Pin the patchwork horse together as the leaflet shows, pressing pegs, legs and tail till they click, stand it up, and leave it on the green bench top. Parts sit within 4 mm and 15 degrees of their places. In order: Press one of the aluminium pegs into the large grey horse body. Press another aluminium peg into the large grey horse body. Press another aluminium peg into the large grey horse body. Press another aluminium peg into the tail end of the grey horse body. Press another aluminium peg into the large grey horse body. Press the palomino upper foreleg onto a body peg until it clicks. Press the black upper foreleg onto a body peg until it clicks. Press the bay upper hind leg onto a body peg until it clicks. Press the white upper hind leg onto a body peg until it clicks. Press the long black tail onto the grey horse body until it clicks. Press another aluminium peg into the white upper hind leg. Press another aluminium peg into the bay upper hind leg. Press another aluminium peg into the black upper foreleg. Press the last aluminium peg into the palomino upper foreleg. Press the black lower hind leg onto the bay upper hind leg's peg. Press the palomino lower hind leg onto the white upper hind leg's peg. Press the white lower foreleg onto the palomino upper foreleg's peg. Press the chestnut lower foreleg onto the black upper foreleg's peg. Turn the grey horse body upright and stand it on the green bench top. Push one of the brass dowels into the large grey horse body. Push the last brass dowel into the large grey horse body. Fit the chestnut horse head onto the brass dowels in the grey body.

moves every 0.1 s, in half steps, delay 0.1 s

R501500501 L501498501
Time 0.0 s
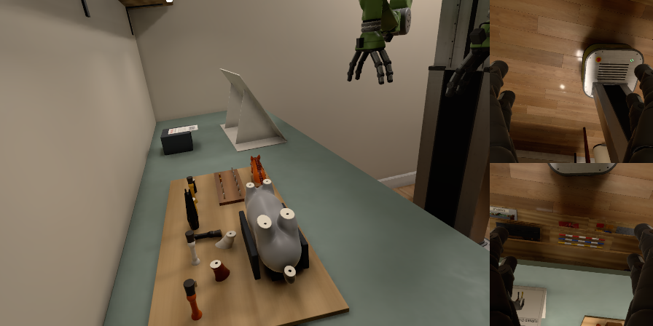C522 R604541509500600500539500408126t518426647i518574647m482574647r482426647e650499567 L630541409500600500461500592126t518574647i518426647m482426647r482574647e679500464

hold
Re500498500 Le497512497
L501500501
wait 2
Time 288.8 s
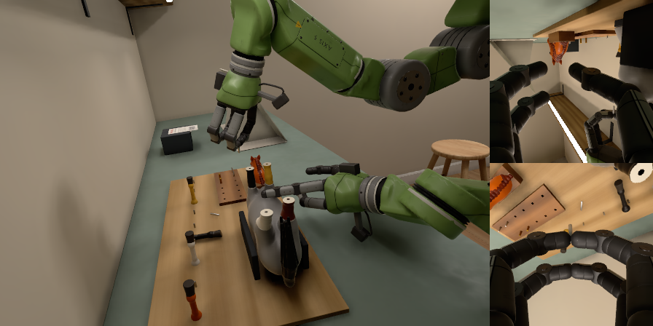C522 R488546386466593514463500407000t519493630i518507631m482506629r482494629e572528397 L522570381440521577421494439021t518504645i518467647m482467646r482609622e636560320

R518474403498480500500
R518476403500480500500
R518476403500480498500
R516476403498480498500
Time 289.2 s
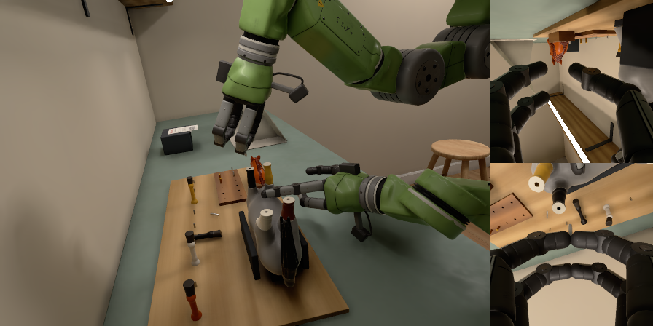C522 R492541364465593509478501402000t519493630i518507631m482506629r482494629e573523389 L522570381440521577421494439021t518504645i518467647m482467646r482609622e636560320

R516474403498478500500
R518476403498478500500
R517480407500480500500
R512504425500484500500
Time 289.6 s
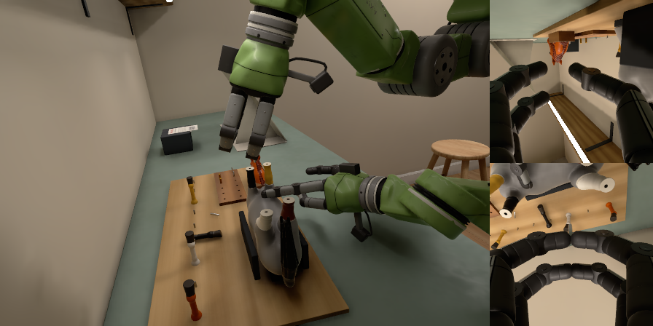C522 R496535343464593503493500400000t519493630i518507631m482506629r482494629e572518379 L522570381440521577421494439021t518504645i518467647m482467646r482609622e636560320

R508530448498488500500
R504548474 Lr500498502
R501552492
R500542502
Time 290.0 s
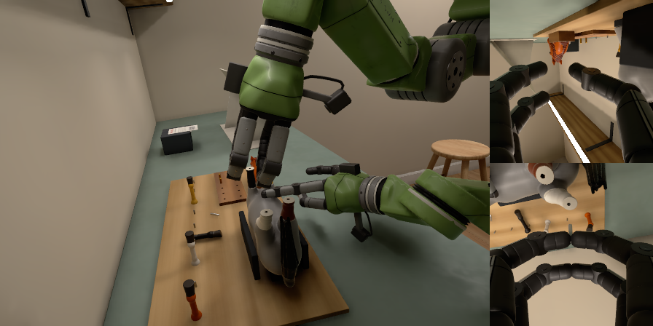C522 R498542333465594500500500400000t519493630i518507631m482506629r482494629e573519374 L522570381440521577421494440021t518504645i518467647m482467646r482609622e635560320

R500528502
R498516502
R498508502
R500504502
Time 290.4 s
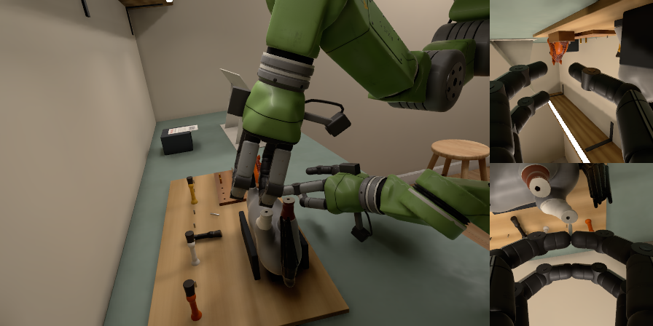C522 R498547333464593500500500400000t519493630i518507631m482506629r482494629e574524375 L522570381440521577421494440021t518504645i518467647m482467646r482609622e636560320

hold
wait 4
R498502502
hold
hold
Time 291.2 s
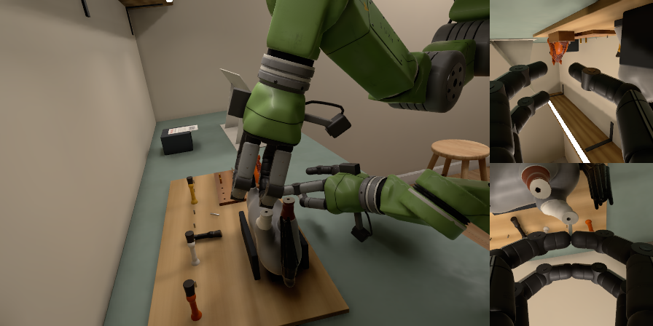C522 R498548333464593500500500400000t519493630i518507631m482506629r482494629e574524375 L522570381440521577421494440021t518504645i518467647m482467646r482609623e636560320

hold
R500504502
R502508504
R502508504
R500506502
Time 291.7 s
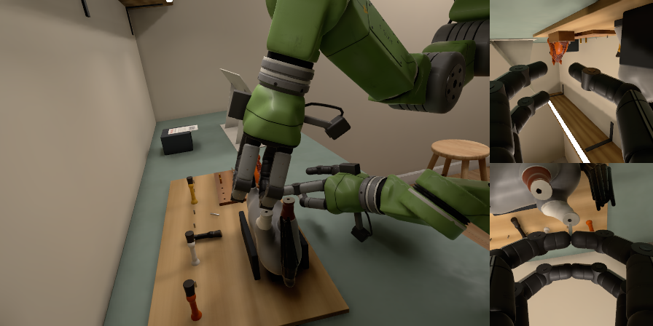C522 R498549334464593500500500400000t519493630i518507631m482506629r482494629e574525376 L522570381440521577421494440021t518504645i518467647m482467646r482609623e636560320

R498506500
R498506500
R500504500
R500506502
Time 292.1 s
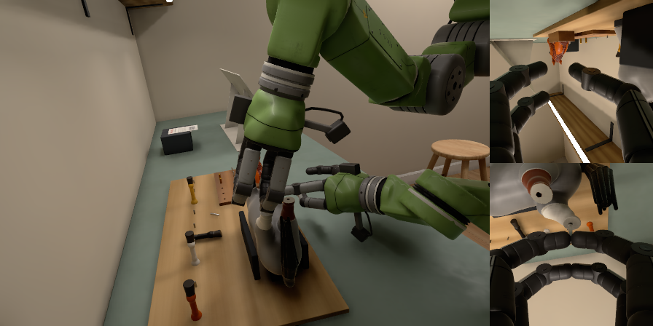C522 R498550334464593500500500400000t519493630i518507631m482506629r482494629e575525376 L522570381440521577421494439021t518504645i518467647m482467646r482609623e636560320

hold
R498506502
hold
hold
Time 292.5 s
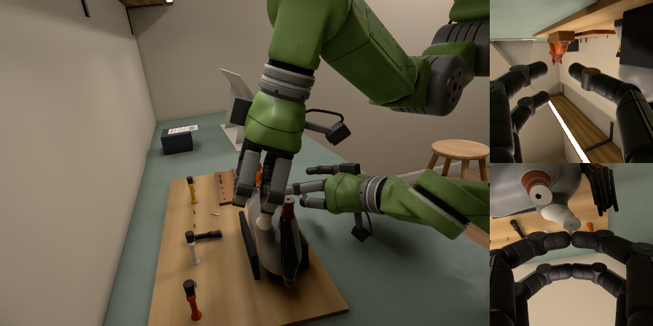C522 R498550334464593500500500400000t519493630i518507631m482506629r482494629e575526376 L522570381440521577421494440021t518504645i518467647m482467646r482609623e636560320

hold
R500504502t500514490i500479484m500481486r500520486
R500506502t500519484i500471475m500473477r500527477
R500508502t500520484i500471474m500473476r500528476
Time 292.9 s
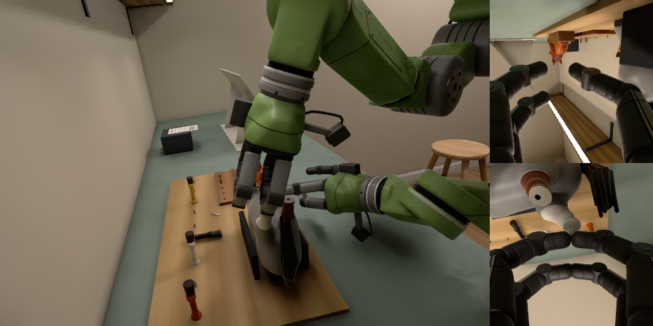C522 R498551334464593500500500400000t519493630i518507631m482506629r482494629e575526376 L522570381440521577421494440021t518504645i518467647m482467646r482609623e636560320

R500510502i500470474m500473477
R500512502
R500512502
R500514502
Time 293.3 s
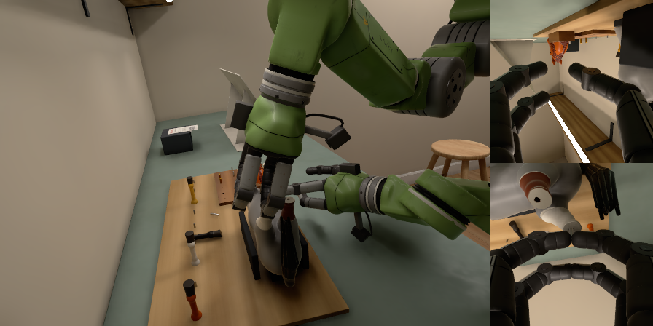C522 R498552334464593500500500400000t519493630i518508630m482505629r482495629e575527376 L522570381440521577421494440021t518504645i518467647m482467646r482609623e635560320

R500516502
R500520502
R500520502
R500518502
